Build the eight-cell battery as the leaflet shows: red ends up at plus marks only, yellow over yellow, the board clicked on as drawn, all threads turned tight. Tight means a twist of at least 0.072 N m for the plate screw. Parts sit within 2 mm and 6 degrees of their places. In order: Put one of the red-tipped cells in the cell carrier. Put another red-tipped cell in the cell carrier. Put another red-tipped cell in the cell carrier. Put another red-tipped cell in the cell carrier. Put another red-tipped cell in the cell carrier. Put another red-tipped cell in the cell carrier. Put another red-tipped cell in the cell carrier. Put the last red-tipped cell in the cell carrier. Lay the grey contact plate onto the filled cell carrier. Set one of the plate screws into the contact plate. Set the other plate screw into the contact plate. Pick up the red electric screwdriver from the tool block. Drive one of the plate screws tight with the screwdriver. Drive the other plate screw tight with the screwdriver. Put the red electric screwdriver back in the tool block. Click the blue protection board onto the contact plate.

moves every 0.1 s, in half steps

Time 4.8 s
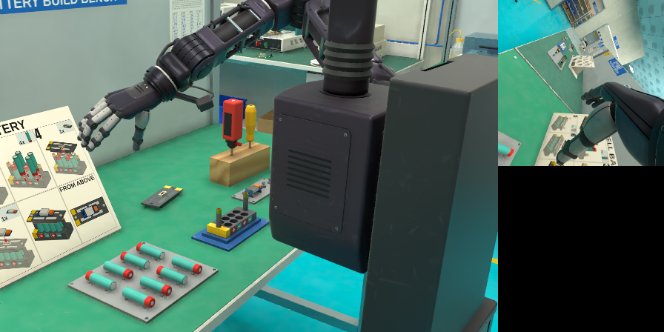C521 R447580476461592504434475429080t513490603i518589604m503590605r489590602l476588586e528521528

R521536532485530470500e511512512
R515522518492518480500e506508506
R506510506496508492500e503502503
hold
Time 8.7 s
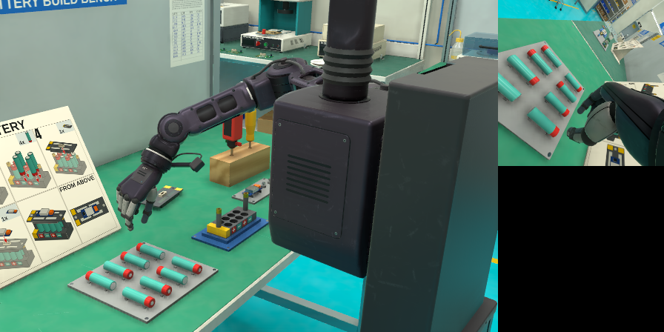C521 R448632508486599509447500415016t513519604i513559605m505537562r492534555l482533550e525563539

R499526516
R500514506r500499500
hold
hold
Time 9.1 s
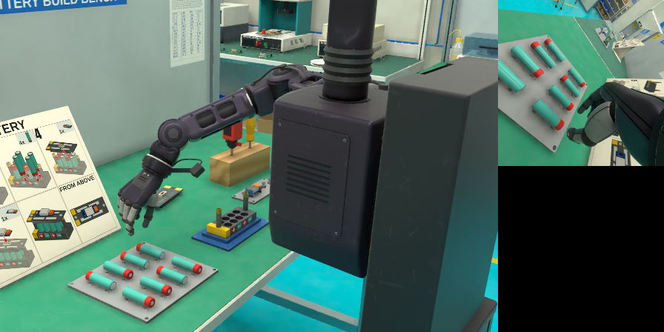C521 R448635510486599509447500415017t513519604i513559605m505537562r492533556l482533550e525567539

R503506499
R505516497
R508526496
R509534497e499514497
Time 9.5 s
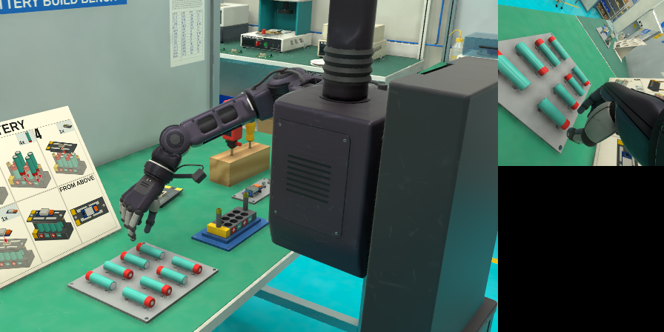C521 R449638510486599509447500415017t513519604i513559605m505537562r492533556l482533550e525569539

R508536496t500503500i500497500m500500499r500501499l501500499
R506534496i500498500m500500501r500501500l501500500
R503528497i500497500m500500499r500500499
R501516498t500499500i500499500m500500501r500500501
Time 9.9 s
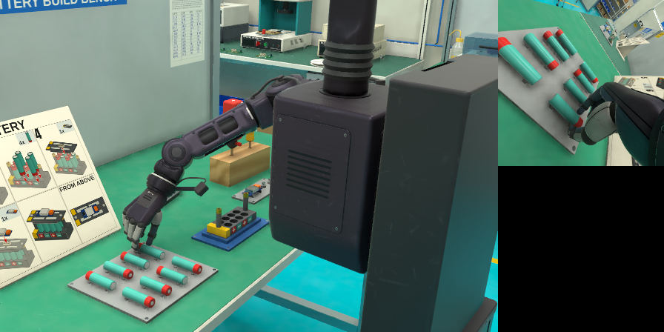C521 R450645510486599509447500416013t513521604i513557605m505537562r492534555l482533550e525572538

R501508498t500502500i500497500m500500499r500500499
Rt499500500i500501500m500500501r500500501
Rt500501500i500501500
Rt500504500i500495500
Ri500495500
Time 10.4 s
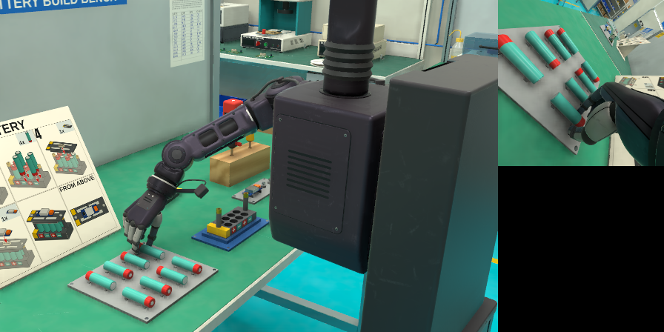C521 R450646510486599509447500415011t513522604i513556605m506536563r492534556l482533550e525573538

Rt500504500i500495500
Rt500504500i500499500
Rt500502500i501496499m500500499r500500499
Rm500500498r500500498l500500499
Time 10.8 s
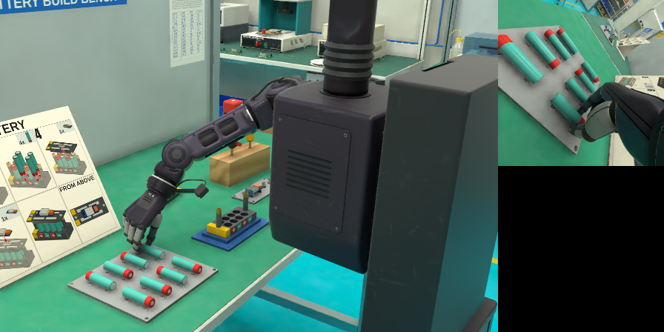C521 R450646510486599509447500415007t513525605i513553606m506537562r492534555l482533550e525573538

Rt500502499i501494498l500500498
Ri500495499m500500498r500500498
Rt500503499m500500498
hold
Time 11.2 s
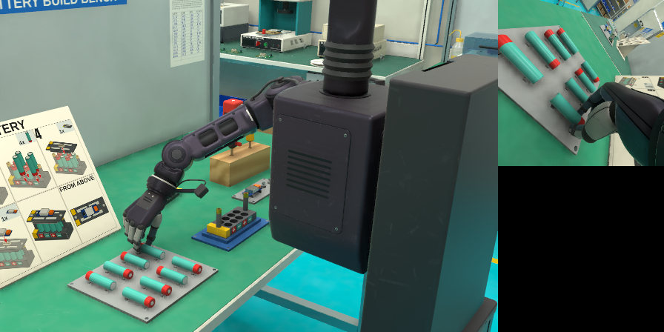C521 R450646509486599509447500415007t513525604i513552606m506537560r492534553l482533548e525573538

hold
R501492498
R503482497
R506468494
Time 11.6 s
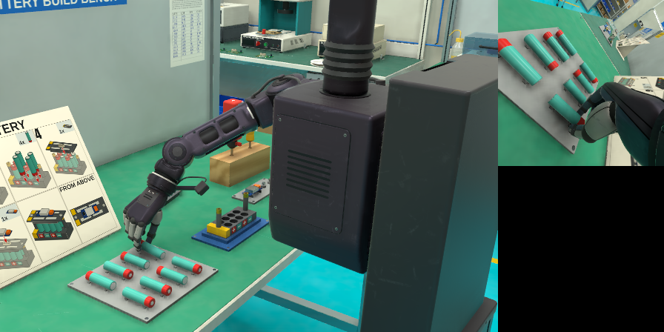C521 R451644510486598510446500416007t513525604i513552606m506537559r492534553l482533548e525572538

R512458489
R517450487
R518450485e514456509
R515450488
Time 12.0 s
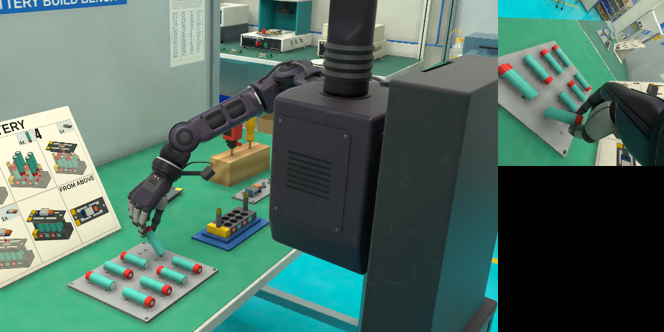C521 R454634507485598510447500416007t513525604i513552606m506537559r492534553l482533548e528565540

R509452492
R504462495
R501474496500500500500
R499486497
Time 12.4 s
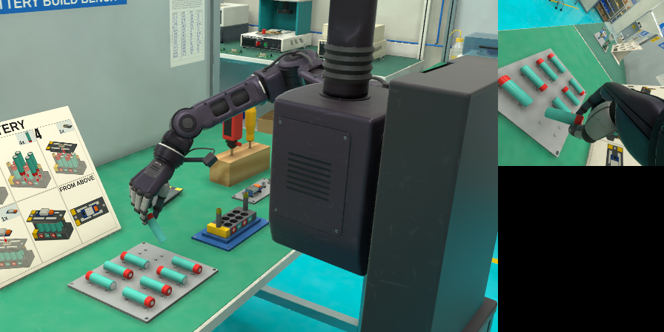C521 R455628507485598510446500416007t513525604i513552606m506537559r492534553l482533548e530559541

hold
hold
hold
R511494504501500503500t501508498i501492498m500500499r500501498l500501499
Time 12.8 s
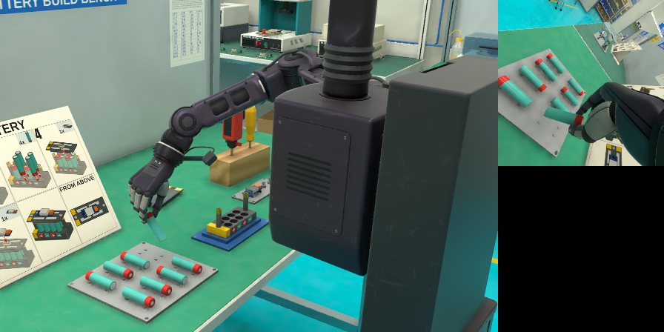C521 R455627507485598510446500416007t513525604i513552606m506537559r492534553l482533548e530559541

R523486512504500508500t501510497i501491497m500500497r500500498l500500498
R542476525506498515500r500500498l501500498
R558468534508496520500i501491497m500500497r500500498l501501498e590484520
R573462546511496525500t501509498m500500497r500500498l500501498e613488517
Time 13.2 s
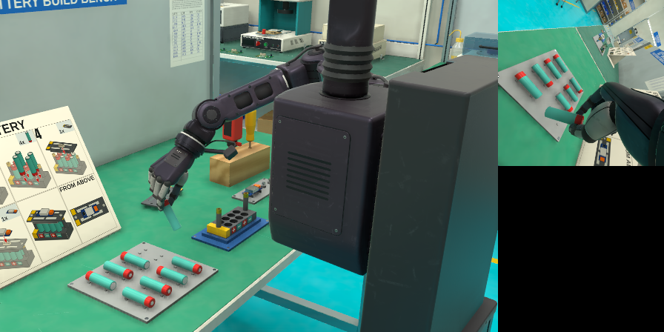C521 R464622513473595514448498415006t513526604i513552605m506537556r492534551l483534545e542557544

R584460551514494528500r500500498e636500510
R590466558512496527500e644514498
R590476558511496525500m500501498r500501498l500501498e638518485
R581488553509496518500
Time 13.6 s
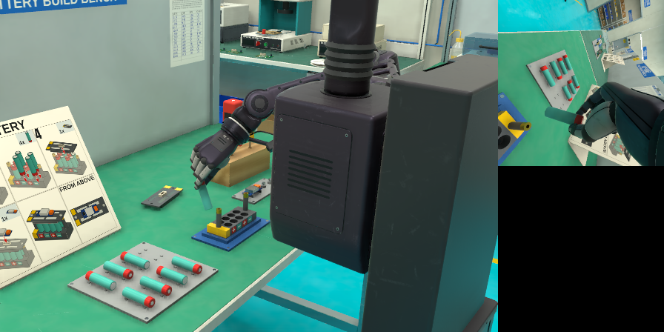C521 R482615526455587521451495413006t513526604i513552605m506537553r492534548l482535544e570559544

R569498546506498513500
R550502534504498508500
R531502521r499501499
R516500510
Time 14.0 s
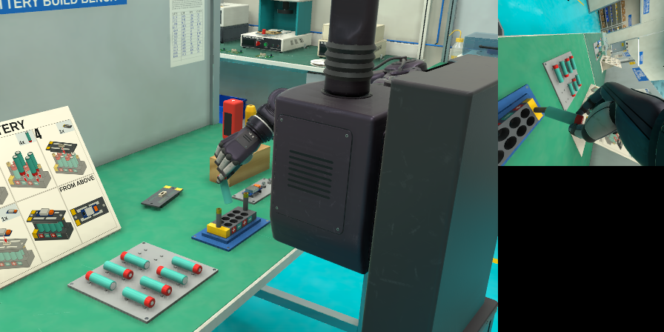C521 R491615532451584522452495412006t513526604i513552605m506538553r492535547l482535543e585562540

R505500504500500500500
hold
R499500497
hold
R499506497
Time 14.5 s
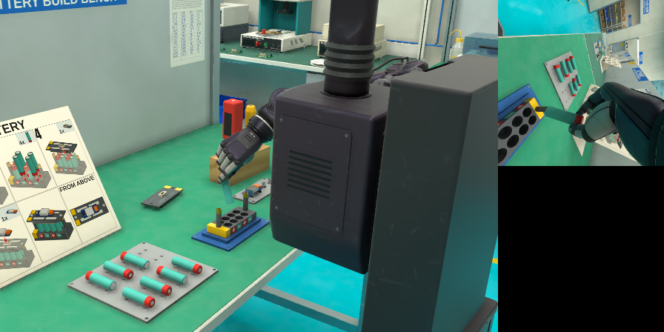C521 R491615533450584522452495412006t513526604i513552605m506538553r491536547l482535543e586562540

R500514500502500501500
R500528500503500503500
R501542498
R501548496502500501500
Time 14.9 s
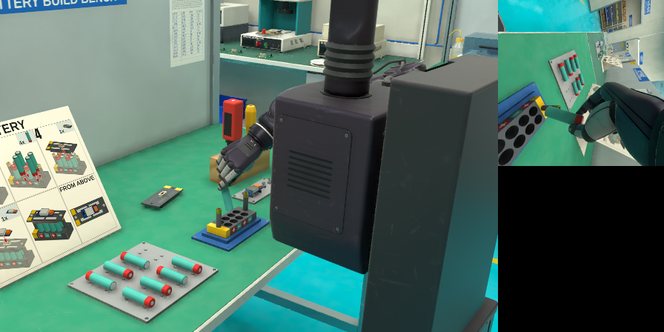C521 R491620533449583523452495412006t513526604i513552605m506538553r491536547l482535543e585563540

R501544496
R499530497
R496518501
R496510499503500503500
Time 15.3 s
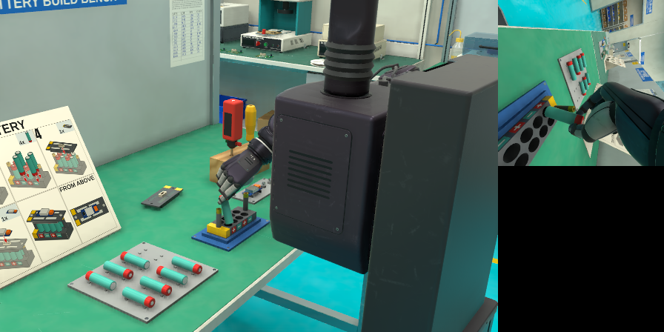C521 R491628533449583523453496412006t513526604i513552605m506538553r491536547l482535543e583566541

R501506496507500511500
R509504492513500519500
R515502488518500527500
R517504487520498530500
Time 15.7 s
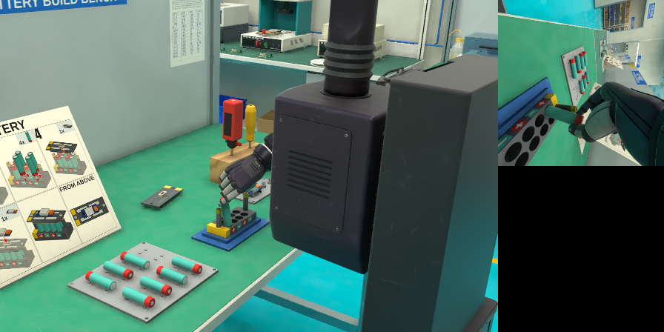C521 R492629532440574530453497412006t513526604i513552605m506538553r491536547l482535543e587567539

R515506486516498527500
R511512491511500518500
R506518494508502509500
R501520496503500503500
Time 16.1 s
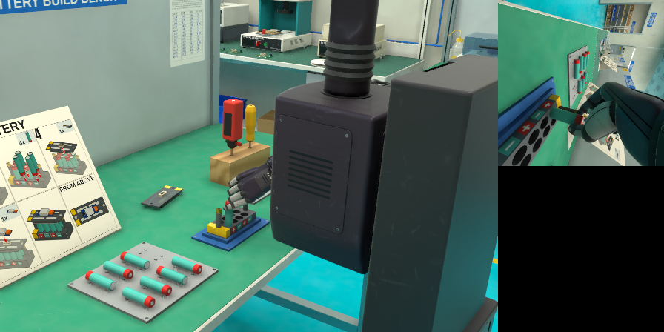C521 R495631531430562536453498412006t513526604i513552605m506538553r491536547l482535543e592570536

R499516497
R499510497
hold
hold
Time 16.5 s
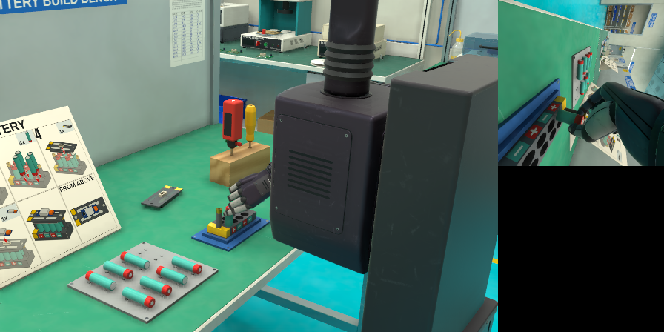C521 R495634531430562535454498411006t513526604i513552605m506538553r491536547l482535543e592571536

hold
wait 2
R498498499
hold
hold
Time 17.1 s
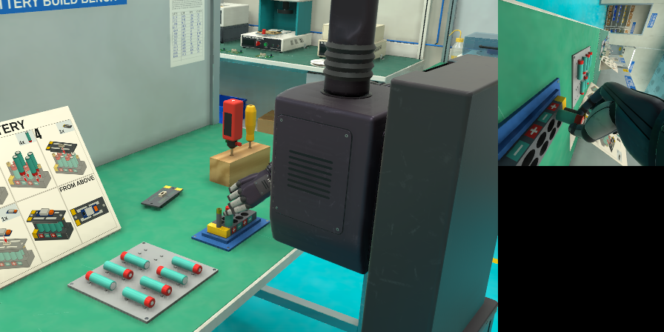C521 R495634531430562535454498411006t513526604i513552605m506538553r491536547l482535543e592571536

hold
Rt500505499i501495499
Rt501500500i500499500
Rt500498500i500502500
Rt500496500i500504500
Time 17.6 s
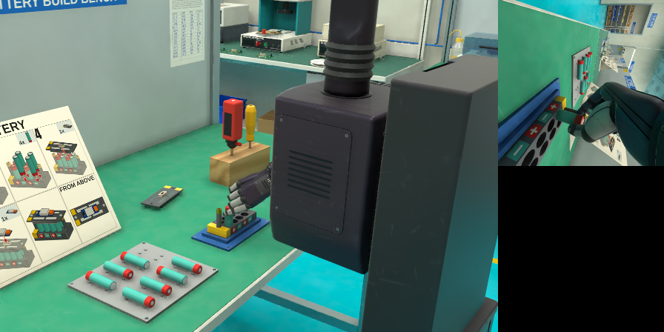C521 R495634531430562535454498411008t514525605i513553606m506538553r491536547l482535543e592571536

hold
Ri500503500m500500501r500500501l500500501
Rm500499502
Rm500499505r500500503l500499503
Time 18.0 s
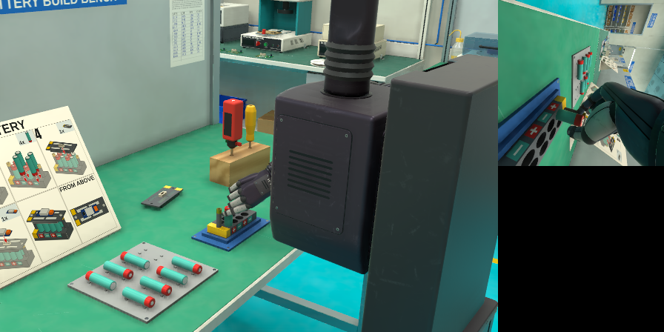C521 R495634531430562535454498411013t513521605i513556606m506538553r491535548l482535543e592571536

Rm500500505r500499503l501498504
Rm500500505r500499506l500499503
Rm500500502
Rm499500502r500499502l500500501
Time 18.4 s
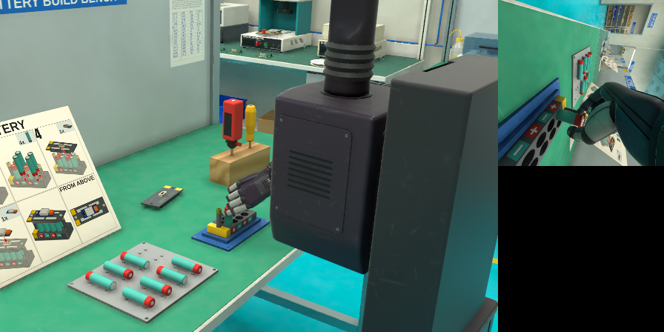C521 R495634531430562535454498411013t513521604i513557606m506537559r491534553l481534547e592571536

Rr500500501l501500501
Rm500500502
R498492499l500500501
R498484499
R497474497
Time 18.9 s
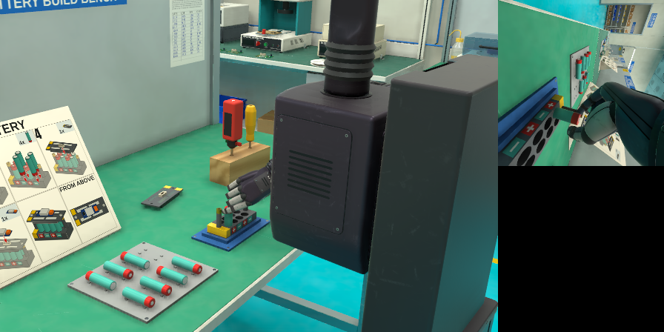C521 R495632531430562535454498411013t513521604i513557606m506537561r491534554l481534548e592570536

R494468492499500497500t500498500i500503500l501500501
R486466478495500490500m500500501r500500501
R475470466491502484500
R466482457487504477500
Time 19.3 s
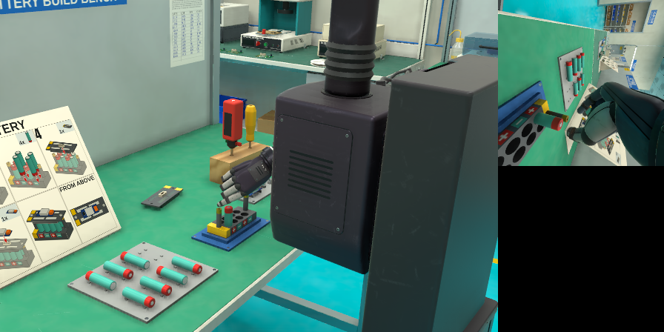C521 R493626528434567534453498412016t513519605i513560606m506537562r491534555l482534549e590567537

R460494449486504472500l500499501e441496525
R455502440483504469500e425502528
R444508428479506461500e395504530
R433512416475506456500e368502527
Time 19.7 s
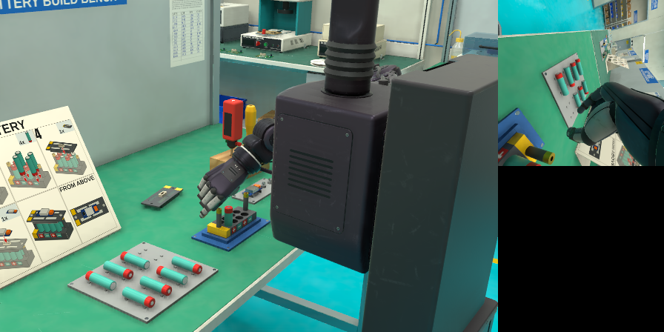C521 R482627513455586525450499413016t513519604i513560606m506537562r491534555l482533550e574566543

R431516411475506454500e355504517
R434522413476506458500e361502504
R441528419482506466500
R448532428487504477500
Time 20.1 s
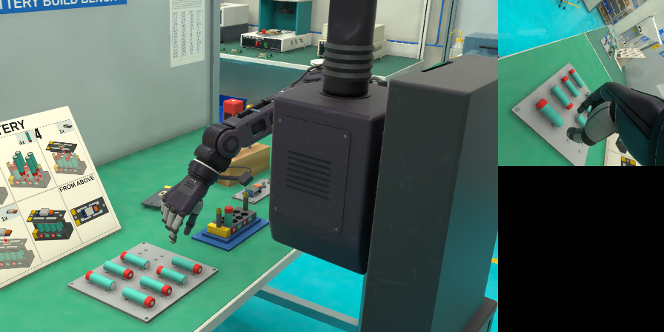C521 R470633496482598512447500415016t513519604i513560606m506537562r491534555l482533550e544567544

R461536440491502489500
R469536454
R481528468500500500500
R488516479
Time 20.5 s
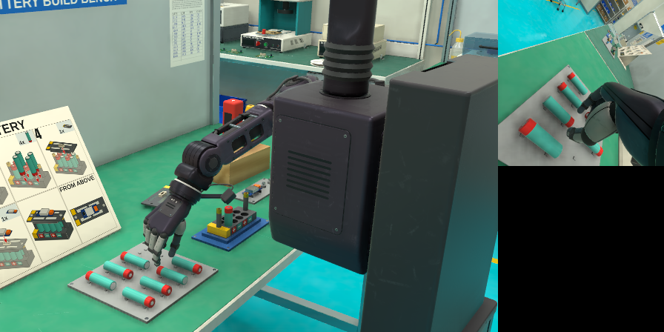C521 R465639488485598509446500416016t513519604i513560606m506537562r491534555l482533550e532573541

R495508490
hold
R501500498
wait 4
R503500499
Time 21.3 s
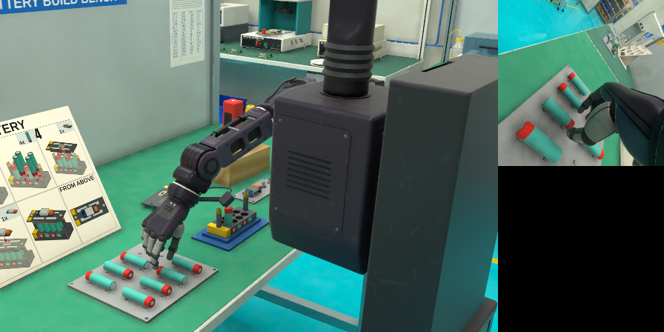C521 R464640487485598510446500416016t513519604i513560606m506537562r491534555l482533550e531574540

hold
hold
Rt500501500i500498500
R499506497t500503499i500496499
R499512497i500496499m500500499r500500499l500500499
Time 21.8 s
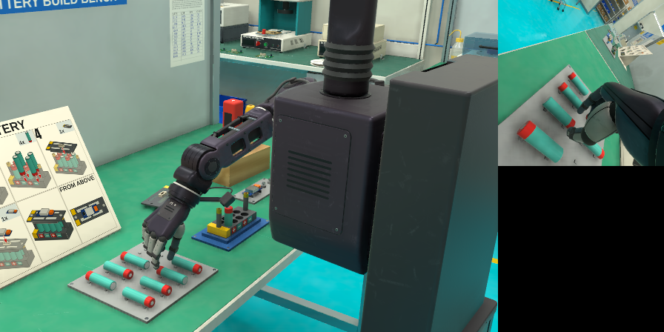C521 R464641487485598510446500416015t513520604i513558605m506537562r491534555l482533550e531574540

R501520498t500502500m499500500r500499500l501500500
R501524498t500501500i500498500m500500499r500500499l500500499
R501522498i500499500m500500499r500500498l500501499
R501516498500500500500i500499500m500500498
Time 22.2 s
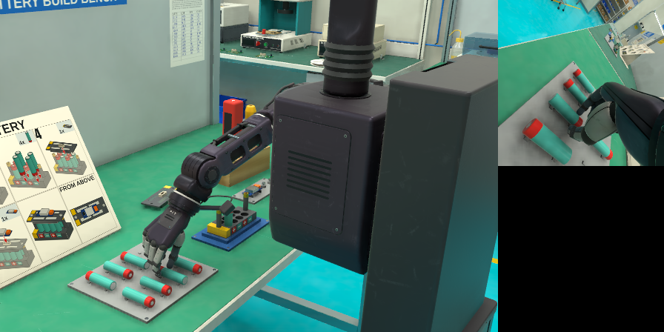C521 R464645487485598509446500416011t513522604i513555605m505537561r491534554l482533549e531577540

Rt499499501i499502501m500500502r500500501l500500501
Rm500500502
R499500497
Rt500506500i501494500
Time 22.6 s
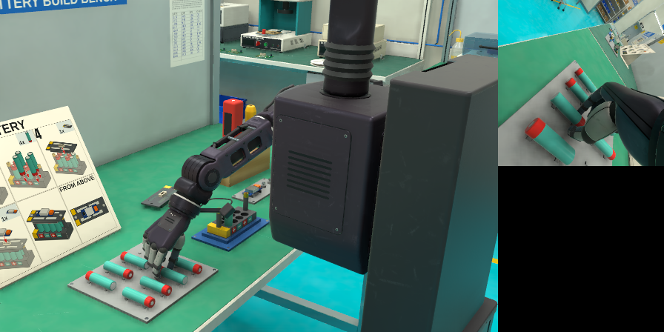C521 R464646487485598509446500416012t513521605i512557606m505537562r491534555l482533550e531577540

hold
Rt500507500i501493500
Rt500502499i500497499l501500500
Rt500503498i500495498m500500499r500500499l501500499
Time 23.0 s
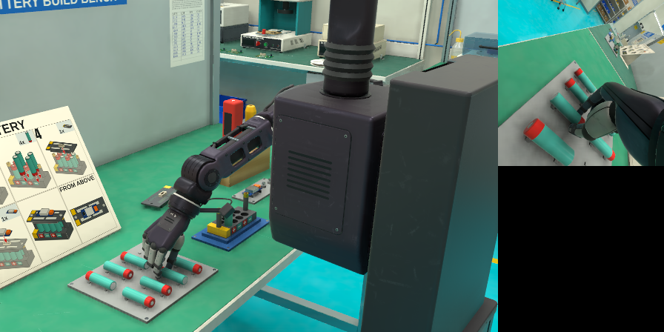C521 R464646487485598509446500416007t513526605i513554606m505537562r491534555l482533550e531577539

Rm500500498r500500498
Rl500500498
Rt500504500m500500498
hold
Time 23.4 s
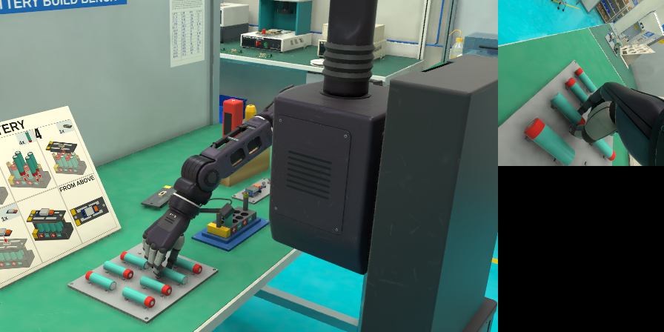C521 R464646487485598509446500416007t513525604i513553605m506537560r491534553l482533548e531578539

hold
hold
R501492498
R503482497
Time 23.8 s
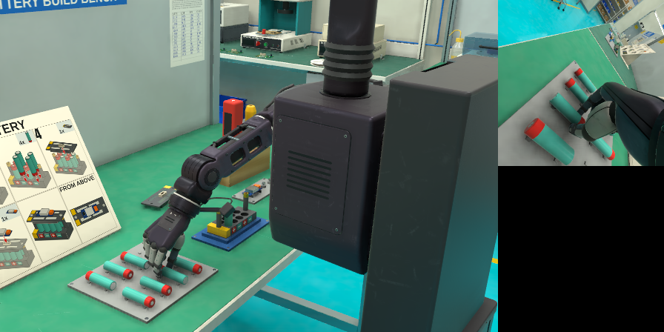C521 R464645487485598509446500416007t512526605i513553605m506537560r491534553l482533548e531577540

R506468494
R512458489
R515452486
R517450487
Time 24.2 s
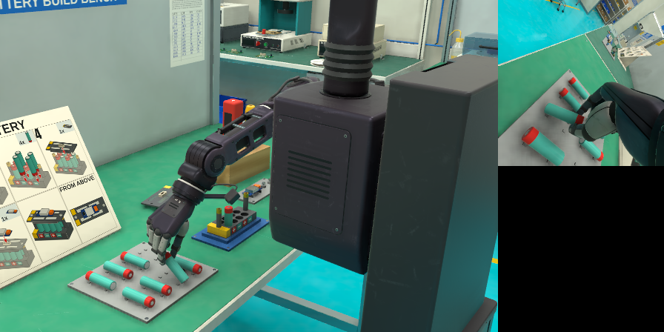C521 R467637485485598509446500416007t512525605i513553605m506537560r491534553l482533548e533573541

R515450488e510466508
R509452492
R504464495
R501476496
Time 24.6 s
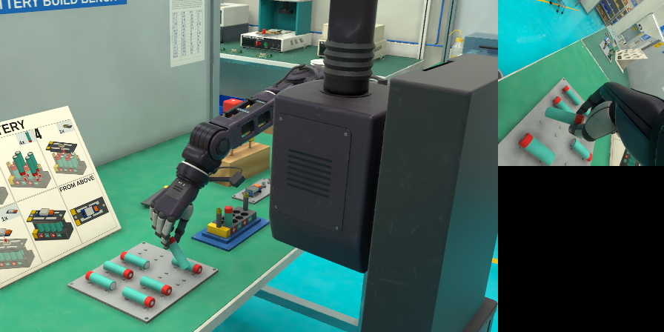C521 R469628484485598510446500416007t512525605i513553605m506537560r491534553l482533548e534567542

hold
R499494497
hold
hold
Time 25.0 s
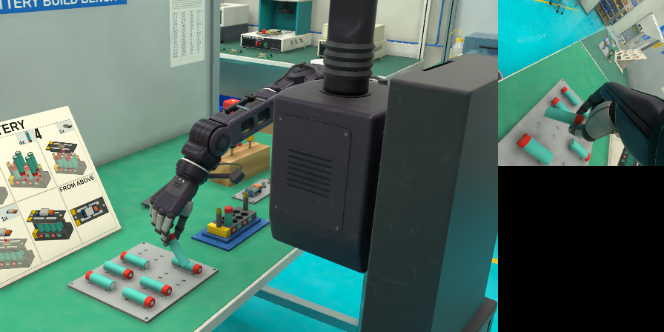C521 R468627484485598509446500416007t512525605i513553605m506537560r491534553l482533548e534566542

hold
R506496508502502501500t501506498i501495499m500500499r500501499l500501499
R509490522505504504500m500500498r500501498
R518482542508508507500
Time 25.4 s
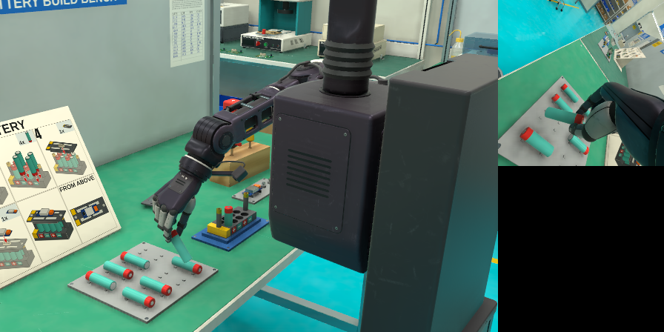C521 R470626488484598512445501417006t513526604i513553606m506537558r492535552l482534547e537566543

R523476558513510511500l501500499
R530470575516512514500
R534468587518514515500
R535468592518516515500
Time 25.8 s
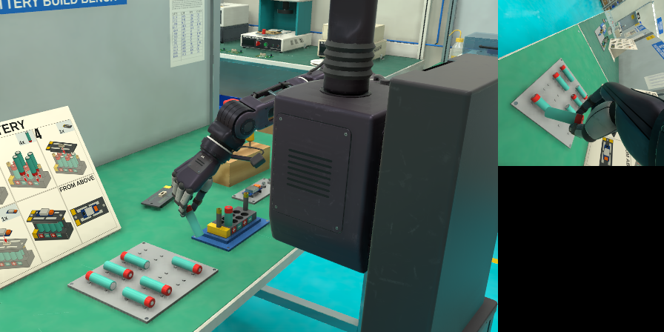C521 R476620505476594525437504423006t513526604i513553606m506537558r492535551l482534546e553563545

R536470594518516515500
R536476594516514514500
R534484594515512511500
R531492584514510509500
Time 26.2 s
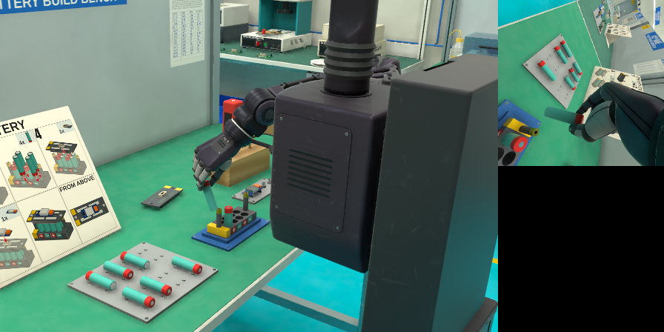C521 R483615525470588537429506430006t513526604i513553606m506537558r492535551l482534546e572561544

R526498574510508508500
R518502553507506504500
R511504535505504504500
R506502515
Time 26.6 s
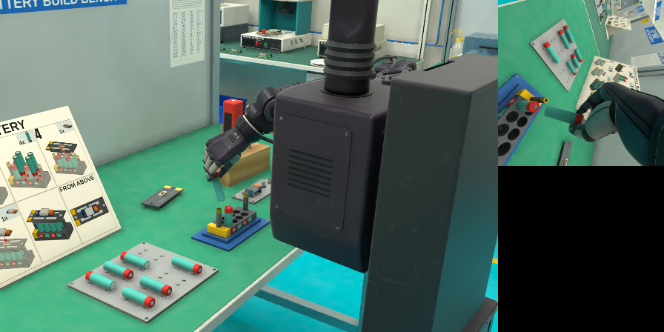C521 R486616536468585542426506433006t513526604i513553606m506537558r492535551l482534546e580562542

hold
hold
hold
Rt500507498i501492498m500500499r500500499l500500499
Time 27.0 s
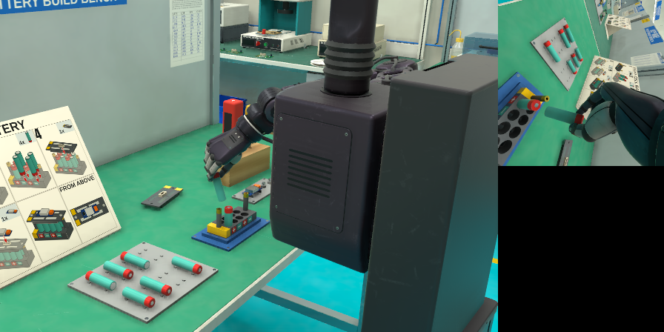C521 R487616536468585542426506433006t513526604i513553606m506537558r492535551l482534546e580562542

Ri501491498m500500498r500500498
Rl500501498
Rt500508498m500500498r500501498
hold
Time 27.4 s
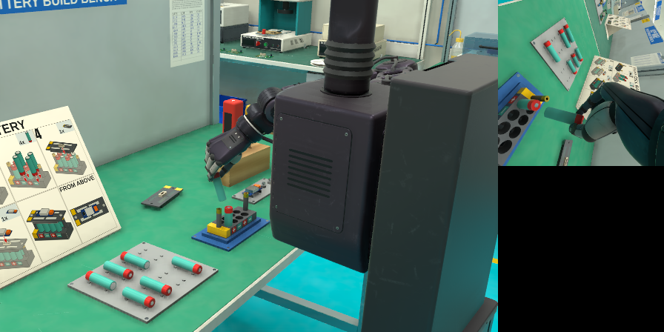C521 R487616536468585542426506433006t513526604i513552606m506537555r492535549l482535544e580562542

Rt501508498
hold
R498504499
R498512499498500499500e495496503
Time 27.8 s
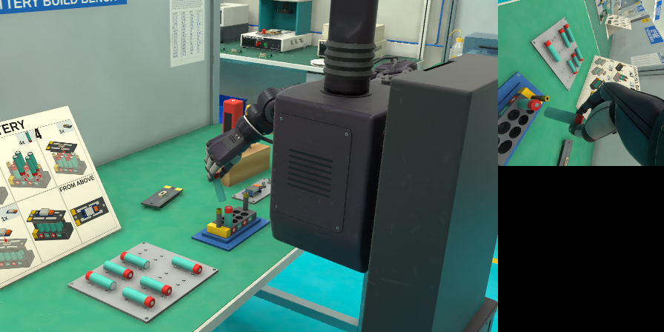C521 R486616536468585542426506433006t513526604i513552606m506537555r492535549l482535544e580562542

R498528499496500499500
R499542497
R501548498498500499500
R501540498
